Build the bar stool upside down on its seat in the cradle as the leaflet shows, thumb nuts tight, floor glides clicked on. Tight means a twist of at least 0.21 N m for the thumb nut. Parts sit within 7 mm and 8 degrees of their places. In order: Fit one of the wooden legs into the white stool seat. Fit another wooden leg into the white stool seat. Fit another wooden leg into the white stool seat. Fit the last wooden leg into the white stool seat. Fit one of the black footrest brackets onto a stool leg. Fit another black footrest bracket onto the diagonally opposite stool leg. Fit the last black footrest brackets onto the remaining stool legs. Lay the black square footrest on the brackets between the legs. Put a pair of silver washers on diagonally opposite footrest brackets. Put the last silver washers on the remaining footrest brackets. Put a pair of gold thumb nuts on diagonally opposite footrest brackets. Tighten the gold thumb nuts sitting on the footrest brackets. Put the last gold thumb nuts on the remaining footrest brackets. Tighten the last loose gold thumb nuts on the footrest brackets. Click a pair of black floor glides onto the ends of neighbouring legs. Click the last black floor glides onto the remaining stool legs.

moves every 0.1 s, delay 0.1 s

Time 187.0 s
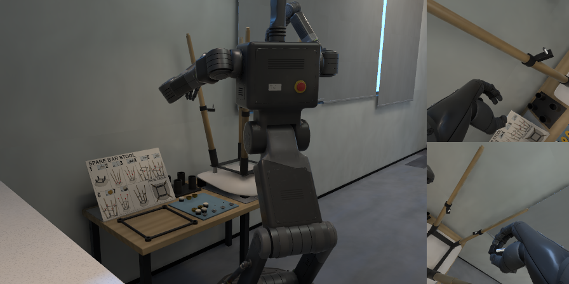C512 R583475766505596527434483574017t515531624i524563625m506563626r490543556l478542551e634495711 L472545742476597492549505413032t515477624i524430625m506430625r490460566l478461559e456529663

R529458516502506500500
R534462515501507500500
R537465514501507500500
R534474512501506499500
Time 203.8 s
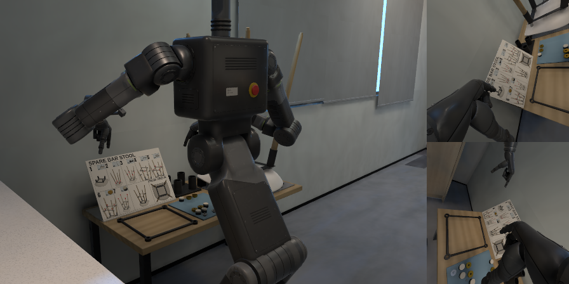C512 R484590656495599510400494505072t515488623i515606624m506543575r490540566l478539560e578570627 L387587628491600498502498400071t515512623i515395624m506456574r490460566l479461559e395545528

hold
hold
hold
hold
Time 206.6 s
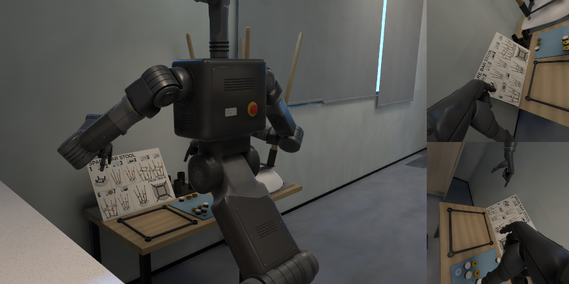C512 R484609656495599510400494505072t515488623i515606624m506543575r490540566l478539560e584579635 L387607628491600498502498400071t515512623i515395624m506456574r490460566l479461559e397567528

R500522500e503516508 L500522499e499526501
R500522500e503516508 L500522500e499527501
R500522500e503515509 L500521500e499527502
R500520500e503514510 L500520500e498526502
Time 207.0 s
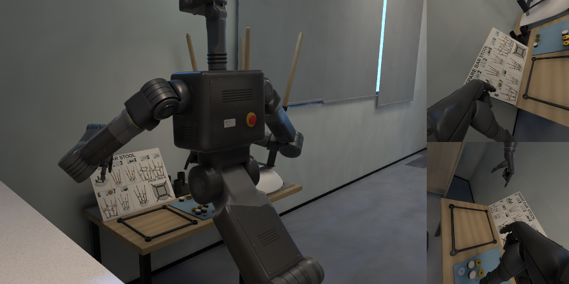C512 R484619656495599510400495505072t515488623i515606624m506543575r490540566l478539560e585586639 L387616628491600498502498400071t515512623i515395624m506456574r490460566l479461559e396578529

R500516500e503512512 L500516500e497525502
R500509499e503507513 L499508500e497519502
R500502500e502500510 Le498509501
Re501497505
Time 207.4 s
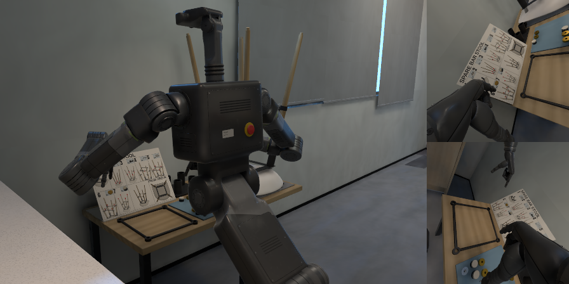C512 R484626656495599510400495505072t515488623i515606624m506543575r490540566l478539560e587591643 L387623628491600498502498400071t515512623i515395624m506456574r490460566l479461559e396588529

L500499499
hold
hold
hold
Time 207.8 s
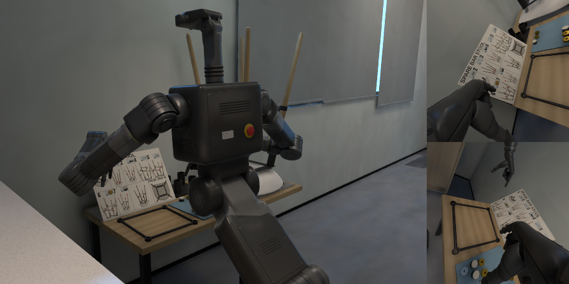C512 R484625656495599510400494505072t515488623i515606624m506543575r490540566l478539560e587590645 L387622628490600498502498400071t515512623i515395624m506456574r490460566l479461559e395588529

hold
hold
hold
hold
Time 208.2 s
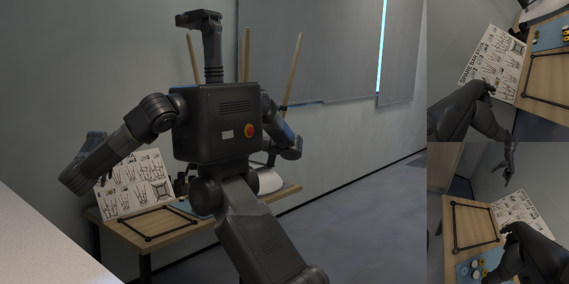C512 R484625656495599510400494505072t515488623i515606624m506543575r490540566l478539560e587590644 L386623628491600498502498400071t515512623i515395624m506456574r490460566l479461559e395588529

hold
hold
hold
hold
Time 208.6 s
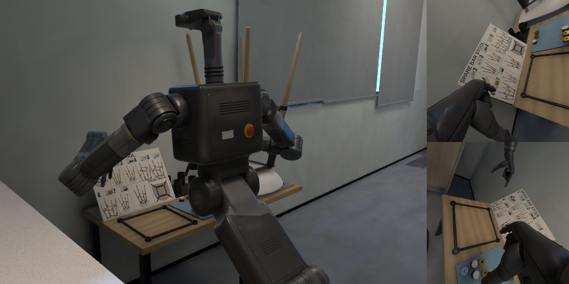C512 R484625656495599510400494505072t515488623i515606624m506543575r490540566l478539560e587590644 L386623628491600498502498400071t515512623i515395624m506456574r490460566l479461559e395588529

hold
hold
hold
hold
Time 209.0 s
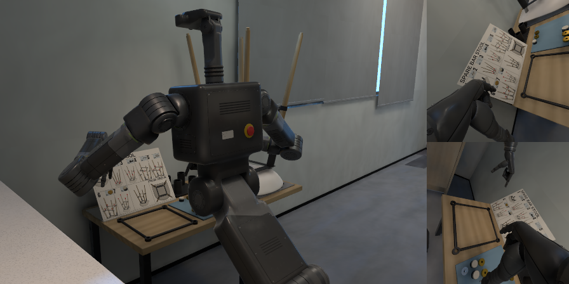C512 R484625656495599510400494505072t515488623i515606624m506543575r490540566l478539560e587590644 L387623628491600498502498400071t515512623i515395624m506456574r490460566l479461559e395588529

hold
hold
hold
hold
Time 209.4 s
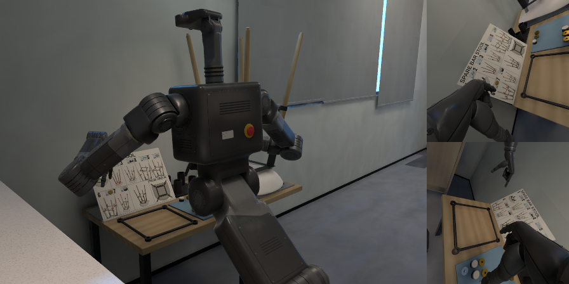C512 R484625656495599510400494505072t515488623i515606624m506543575r490540566l478539560e587590644 L387623628491600498502498400071t515512623i515395624m506456574r490460566l479461559e395588529

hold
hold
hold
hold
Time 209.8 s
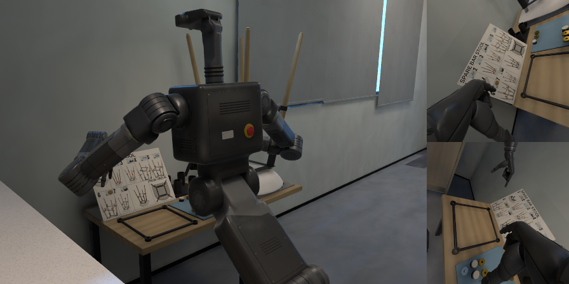C512 R484625656495599510400494505072t515488623i515606624m506543575r490540566l478539560e587590644 L387623628491600498502498400071t515512623i515395624m506456574r490460566l479461559e395588529

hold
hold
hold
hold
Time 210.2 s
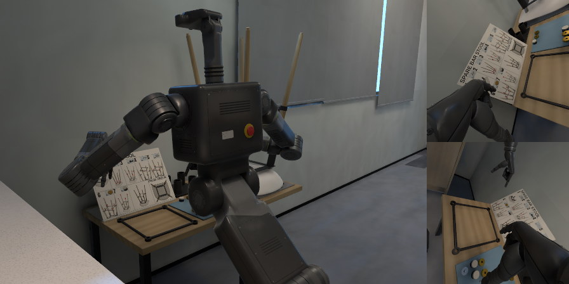C512 R484625656495599510400494505072t515488623i515606624m506543575r490540566l478539560e587590644 L387623628491600498502498400071t515512623i515395624m506456574r490460566l479461559e395588529

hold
R499500500500499500500t500502501i500498501 L501501500500501500500t500498501i500501500
R494507502499495500500t500512502i500488502 L506508500500505499500t500489502i500506502
R488515505499491499500t500515501i500483499 L511517500500511498500t500485501i500510501
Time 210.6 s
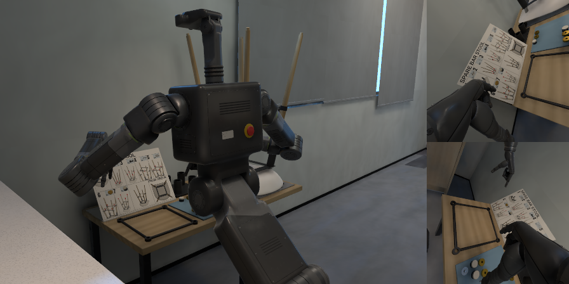C512 R484626656495599510400494504071t515488623i515605624m506543575r490540566l478539560e587590645 L387623628490600498501498400071t515512623i515396624m506456574r490460566l479461559e395588529

R482524508498487498500t500513498i500487496 L516526500500516498500t500487498i500511500
R479529509498484498500t500509493i500490489 L518530500500518498500t500491494i500510496
R478531510498482498500t500510487i500489485 L520533500500519497500t500491488i500510489
R478531510498482499500t501510485i501489488 L520534500500520497500t501490485i501512483
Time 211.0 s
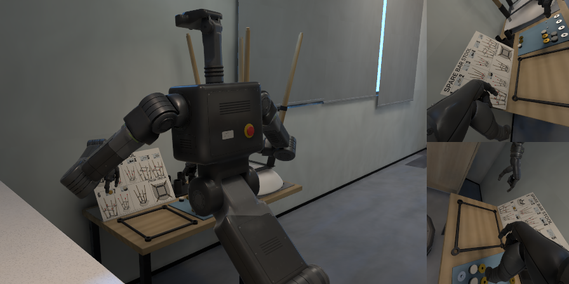C512 R478635658496600507401497487044t515506622i515585620m506543575r490540566l478539560e579592649 L392632628493600499481498402046t515494622i515411625m506456574r490460566l479461559e397590529

R478531510498482499500t501510489i501490494 L521533499500520498500t501490488i501510486
R478530509498482499500t501512494i501491498 L521531499500520498500t501488493i501509493
R479528508499482498500t501510498i501494499 L521530498500520498500t501490498i501509499
R480527508499482498500t500503500 L520529498500520498500t500496499i500505500
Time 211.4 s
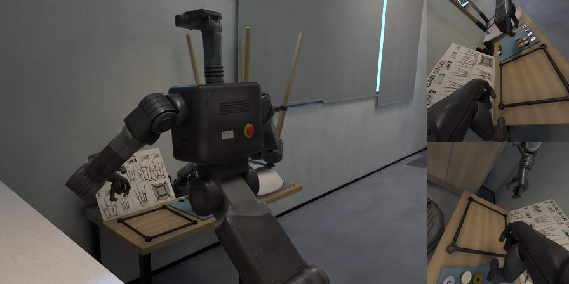C512 R469648663497600503407498463023t516520607i517571608m506543575r490540566l478539560e566596654 L401646628496600500455498411025t516481607i517425607m506456574r490460566l479461559e400593532

R481528509499482498500i500499500 L520530497500520498500i500504500
R482530508499483499500t500499500 L519531497500519498500t500501500
R486532506499487499500t501502499 L517534497500516498500t500499500
R491530503500491499500t500503499i500496499m500500499r500500499 L512533498500511499500t501500500i500502500
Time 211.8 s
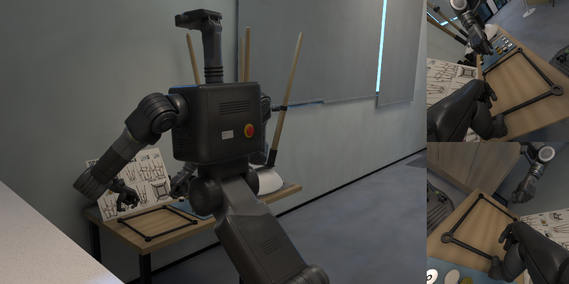C512 R461660666499600500419500441018t517523607i517568607m506543575r490540566l478539560e549599656 L409659627499600500432499427018t516476606i517432608m506456574r490460566l479461559e404596537

R497518501t500502500i500499500r499500500 L506521499500506500500t501495499i501506498m500500498r500500498l500500499
R500506500t500502500i500498500r500500499 L503508499500502500500t500499500i500501500m500501500r500500499l500501500
Rt501501501i500501501m500500501r500500501 Lt500499500i500498500m500500501r500500501
L500499499t500500501m500500501r500500501l500500501
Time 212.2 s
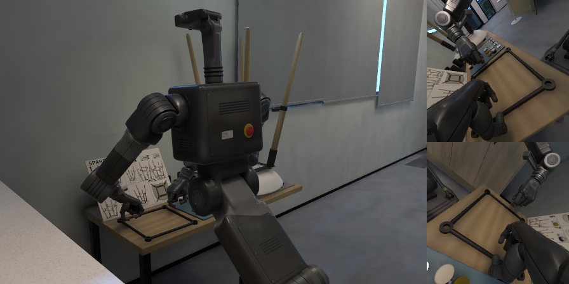C512 R458668667500600500424500434014t517526606i517566607m506543574r490540566l478539560e541600655 L412668627500600500424500434012t517473606i518435607m506457573r490460565l479461559e407598542

hold
R501505499i500501500 L500504500
R502515499500499500500 L503515499
R503523499 L504523498
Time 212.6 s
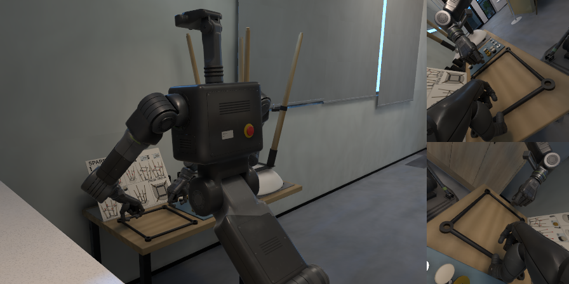C512 R458669667500600500424500435014t518527607i517567608m506543575r490540567l478539560e541600655 L412669627500600500425500434014t517473607i517432607m506457574r490460566l479461560e408598542

R502524499 L503524498
R501521499 L501520499
R500515499 L501515500
R500509499 L500509500
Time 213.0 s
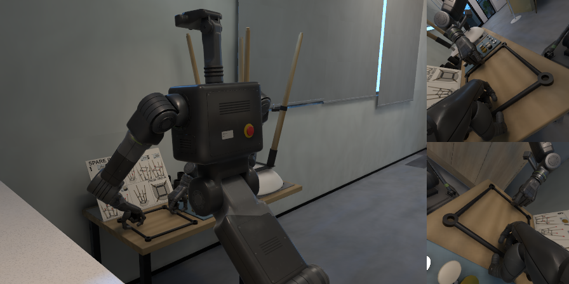C512 R459679667500600500425500434014t518527607i517568608m506543575r490540567l478539560e538602652 L413679627500600500425500434014t517473607i517432607m506457574r490460566l479461560e411601545

hold
Rt499500499
L500500500
Rt499506500i500495500 Lt500495500i500504501
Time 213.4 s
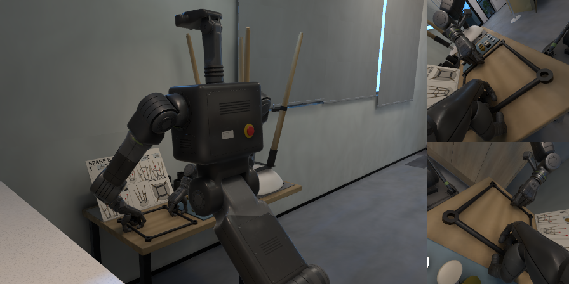C512 R459680667501600500425501434015t518526607i517568608m506543575r490540567l478539560e536602652 L413681627500600500425500434014t517473607i517432607m506457574r490460566l479461560e413601547

Rt499505500
Ri501495500 Li500505501
Ri501495500 Lt500499500i500505500
Ri501495500 Lt500503500i501505500
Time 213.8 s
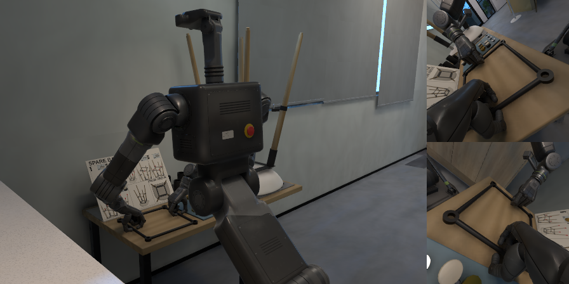C512 R459680667501600501425501434011t518527607i518563608m506543575r490540567l478539560e536602652 L414681627500600500425500434008t517469607i518436608m506457574r490460566l479461560e413601547

Rt499504500i500495500 Li501505500
Rt500505500i500495500 L500500499i501505500
Rt500506499i500500499 Li500505500
Lt500501500i500505500
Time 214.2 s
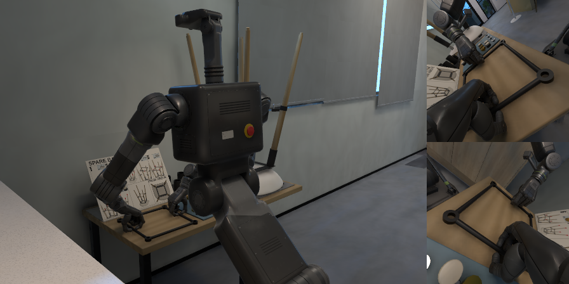C512 R459681667501600501425501434007t518529608i518558609m506543575r490540567l478539560e536602652 L413681627500600500425500434007t517472607i519442608m506457574r490460566l479461560e413601547

Rt500505499 Li500504500
R501500500t501503498i501495498m500500499r500500499 Lt501495498i501503498
Rt501511493i502486493m500500497r500500497l501500498 Lt501486494i502511493m500500498r500500498l500500498
Rt502519488i504480487 Lt502479489i504517487m500500497r500500497l501500497
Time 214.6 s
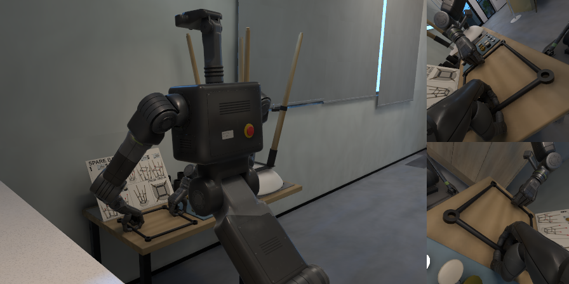C512 R459681667500600500425500434001t518535606i519558607m506543575r490540566l478539560e536602652 L414681627500600500425500434005t517471606i519446608m506457574r490460566l479461560e413601547

Rt502521487i502479485m500500497r500500497l501500497 Lt502479489i503519486m500500497r500500497
Rt502521487i501479485m500500497r500500497 Lt502479488i503522484m500500497r500500497l501499497
Rm500500497r500500497l501500498 Li504522484m500500497r500500497
Rm500500497r500500497l500500498 Lm500500497r500500497l500500498
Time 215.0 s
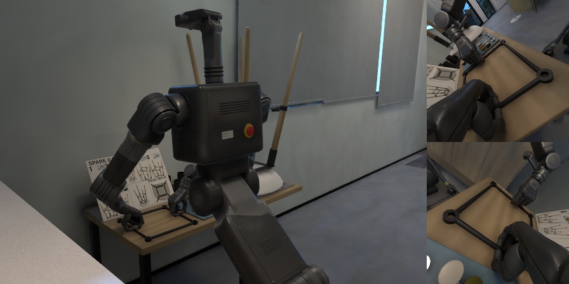C512 R459681667500600500425500434000t517536605i519556607m506544570r490540563l479539556e536603651 L413681627500600500425500434000t518466605i519446607m506457570r490460563l479461556e413601546

Rm500500497r500500497l500500498 Lt503480487m500500497r500500497l500500498
hold
R500498500m500500497r500501497l500501498 L500499500m500500497r500499497l500499498
R500489500 L500490500
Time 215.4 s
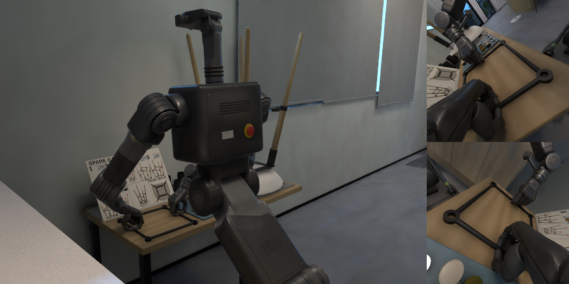C512 R459681667500600500425500434000t517536605i519556608m506544567r490540559l479539554e536602651 L413681627500600500425500434000t518465606i519446608m506457567r490460559l479460553e413601546

R500479500 L500480500
R500473500t504521486i505478483m500501498r500501499l500501499 L500473500i505523481m500499498r499499499l500499499
R501474499 L501474499
R501483499 L500482499
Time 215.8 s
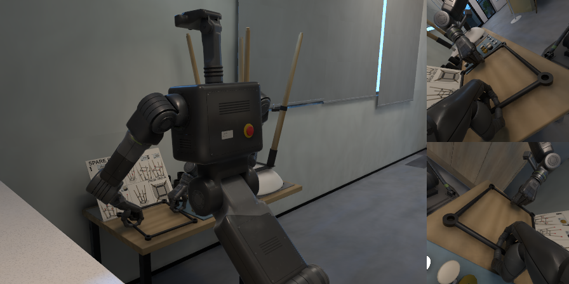C512 R459675667500600500425500434000t517536606i519556608m506544564r490541557l478541552e540601653 L413675627500600500425500434000t518465606i519446609m506456564r490459557l479459552e410600543

Rr499501499l500501499 L500491500m500499499r500498499
hold
R500498500
hold
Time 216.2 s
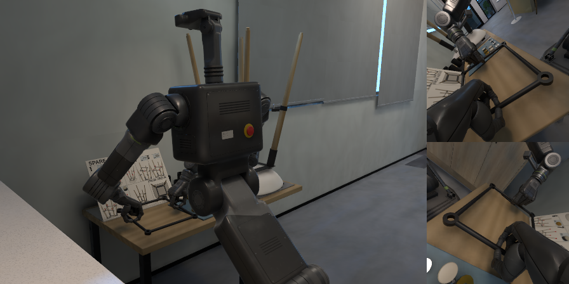C512 R459671667500600500425500434000t517536606i519556608m506545563r490542556l478542551e541601654 L413671627500600500425500434000t518465606i519446609m506455562r490457556l478458551e409599542

R500504499 L500504499
R501516499 L500516499
R501523499 L501523499
R500522499 L500522500
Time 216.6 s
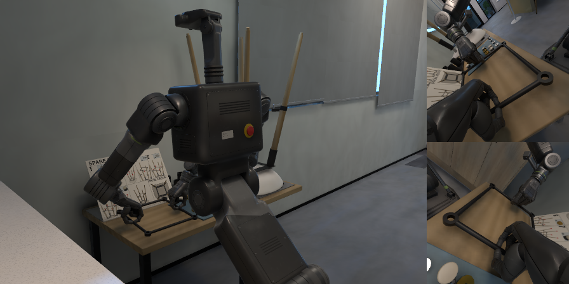C512 R459674667500600500425500434000t517536606i519556608m506545563r490542556l478542551e540601653 L413674627500600500425500434000t518465606i519446609m506455562r490457556l478458551e410600543

R500514500 L500514500
L500506499
hold
R500498499 L501499499
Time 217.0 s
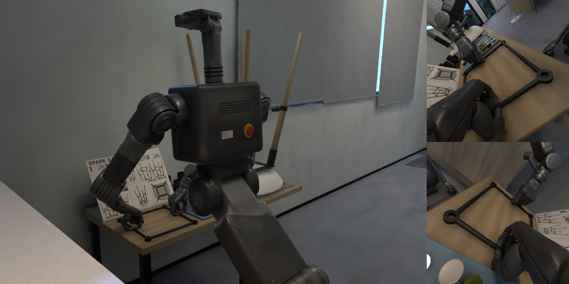C512 R459681667500600500425500434000t517536606i519556608m506545563r490542556l478542551e536603651 L413681627500600500425500434000t518465606i519446609m506455562r490457556l478458551e413601546

hold
hold
hold
hold
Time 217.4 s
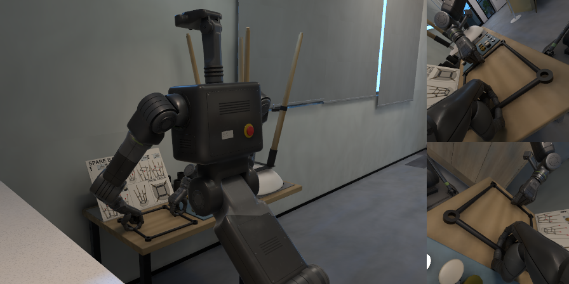C512 R459681667500600500425500434000t517536606i519556608m506545563r490542556l478542551e536603651 L413681627500600500425500434000t518465606i519446609m506455562r490457556l478458551e413601546

R499498500
Rt504520487i505478482r500501500
hold
hold
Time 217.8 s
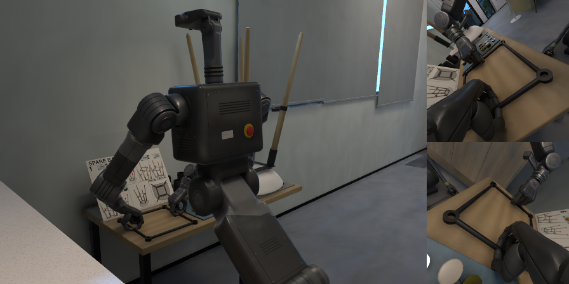C512 R459681667500600500425500434000t517536606i519556608m506545563r490542556l478542551e536603651 L413681627500600500425500434000t518465606i519446609m506455562r490457556l478458551e413601546

R500499499t502511494i502488492 L500500499t501490495i502513492
Rt499500500i500499500r500499500 Lt501500500i500501500
Rt500499500i500501500 Lt500501500i500499500
Rt500499500i499502500 Lt500502500
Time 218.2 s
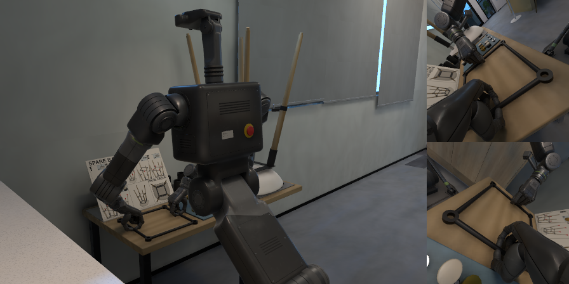C512 R459681667500600500425500434000t518535606i520556608m506545563r490543556l478542551e536602651 L413681627500600500425500434001t518466607i520445609m506455562r490457556l478458551e413601546

Rt500498500i499502500 Lt500502499i500499499
Rt500498499i499502499 Lt500503500i499498500
Rt500494500i499507499m500499504r500500503l500499503 Lt500507501i499491499m500501504r500501504l500501501
Rt500493501i499506500m500500506r500499503 Lt499506500i498490499m500502507l501503503
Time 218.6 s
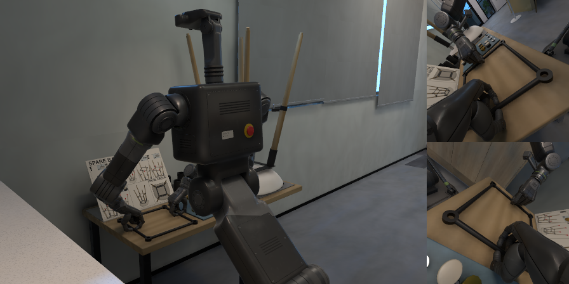C512 R459681667500600500425500434004t517533606i518559608m506545563r490542556l478542551e536603651 L413681627500600500425500434005t518469606i519443608m506455562r490457556l478458551e413601546

Rt500493501m500500506r500499507l501498505 Lt499501499i498491499m500502507r500502506l501502505
Rt500494501m500500506l501499503 Lt500498500i499498500m500500506r500500504l500501503
Rt500494501m500499505l500500503 Lt500499500m500500505r500501506l500500505
R503501502i500499500r500500502l500500502 L500501499t501494498i501507498m500500502r500501502l500500503
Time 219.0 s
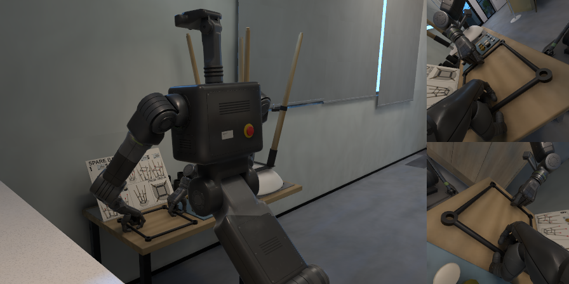C512 R458681666500600500425500434010t517530605i517565608m507544570r490541563l478540556e536603651 L413681627500600500425500434012t517472606i517433607m506457571r490459562l479461556e413601546

R503502502t500500502i501495500m500500502r500500503l501499503 L499502499t502485493i503515493m500500498r500500499l501499500
Rt500501501 Lt502478489i504521488m500500497r500500497l501499497
Rt500502501i501495500 Lt502482491i503516491m500500497r500500497
Rt500503500i501495500 Lt502483492i503516492m500500497r500500497l500500498
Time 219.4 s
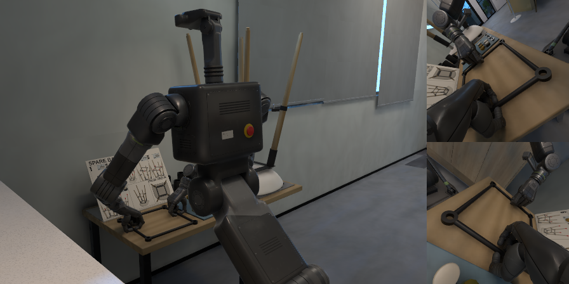C512 R458681667501600500425501434007t518530606i518561608m507543574r490540566l479539559e536603651 L413682626500600500425500434000t518464603i519442604m506457571r490459563l479460557e413601547

Rt499503500i500495500 Lt502483491i503517491m500500497r500500497l500500498
Rt500501500i500495500 Li503517490m500500497l500500498
Rt500503498i500496498r500500499 Lt503483489i504517489m500500497r500499497l500499498
Rt502513493i503489492m500500497r500500497l500500498
